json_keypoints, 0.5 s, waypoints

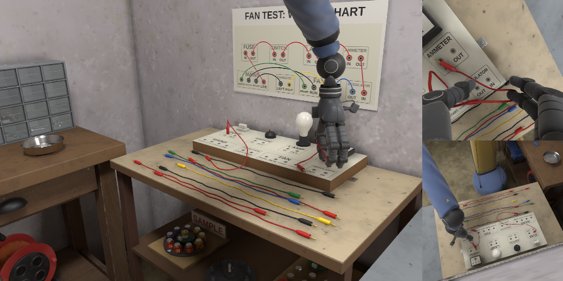R 898 -564 91, -6 -6 -100, -74 -67 8, 65, tips 0 -46 176, 15 43 175, -15 40 171. Base. Camera -93 -909 496, 75 58 -32, 60 -80 -4
{"arm": {"points": [905.6, -556.4, 211.0, 930.0, -535.1, 87.8, 866.8, -591.9, 95.0], "thumb": [0.0, -46.2, 176.4], "index": [15.2, 43.0, 175.4], "middle": [-15.2, 40.3, 171.2]}, "base": [0.0, 0.0, 0.000]}

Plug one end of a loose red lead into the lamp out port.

{"arm": {"points": [905.5, -556.5, 211.0, 930.3, -534.7, 87.8, 866.2, -592.4, 95.1], "thumb": [0.0, -46.8, 176.4], "index": [15.2, 43.5, 175.5], "middle": [-15.2, 41.4, 171.1]}}
